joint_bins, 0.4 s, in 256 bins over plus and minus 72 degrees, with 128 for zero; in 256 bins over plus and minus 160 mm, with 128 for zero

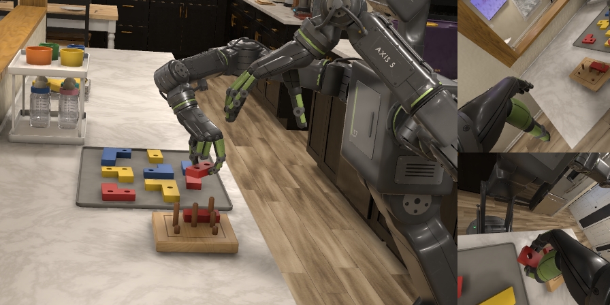R joints 96 35 -98 85 132 -85 -90, 433 -114 1028, 0 0 -100, -72 69 -1, 33, tips 15 24 124, 23 71 125, 7 72 125, -10 41 57, -22 41 52. L joints 118 76 -74 107 100 -94 18, 402 348 1263, 0 -1 -100, -96 29 0, 96, tips 15 12 123, 21 -106 124, 4 -106 125, -13 -107 122, -28 -104 102. Torso joints 463. Base. Camera 687 1575 1555, -17 -95 -28, -98 15 9

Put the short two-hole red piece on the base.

132 133 123 148 116 169 183 48 128 128 128 128 128 128 128 128 128 128 128 128 127 129 128 127 129 127 129 128 130 128 255 128 128 128 128 128 128 128 128 128 128 128 128 128 128 128 133 128 128 128
